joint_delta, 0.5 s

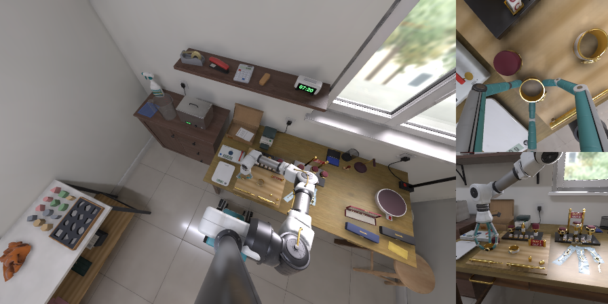R joints 65 16 -105 81 -113 66 53, 415 41 28, 0 0 -100, -93 -36 0, 51, tips 0 -32 199, 28 16 199, -27 16 199. Torso joints 507. Base. Camera 33 18 1260, 39 17 -91, 38 -92 0

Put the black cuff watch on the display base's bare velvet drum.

R520520508525514514494485t500509498i487492497m513492497
